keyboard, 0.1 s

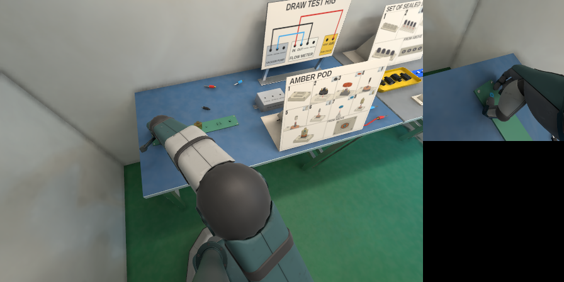R -233 623 368, 0 100 0, -59 0 81, 12, tips 18 28 107, 17 66 108, 7 44 74. Base. Head 64 60. Camera 625, 0 87 49, 100 0 0

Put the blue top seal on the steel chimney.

> x4 thumb 0 4 0 index 0 -6 0
